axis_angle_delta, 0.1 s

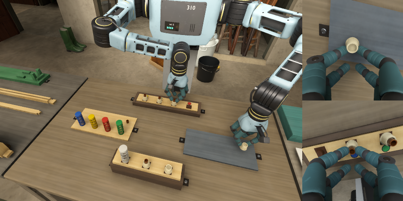R 350 33 58, 0 0 -100, -22 -98 0, 9, tips 19 -13 131, 19 12 132, -19 11 130, -19 -11 130. L 507 310 43, 0 0 -100, 18 -98 0, 13, tips 19 14 131, 19 -15 131, -19 -13 130, -19 13 130. Base. Camera 946 75 598, -70 -19 -69, -25 97 -1

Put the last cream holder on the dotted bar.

right position: 0.0 0.0 0.1; gripper: 0.7; middle: 0.0 0.0 0.0; ring: 0.0 0.0 0.0
left position: -0.1 -0.2 0.4; gripper: 0.0; thumb: 0.0 -0.2 -0.1; index: 0.0 0.4 -0.1; middle: 0.0 0.0 0.0; ring: 0.0 0.0 0.0
base: 0.0 0.0 0.0
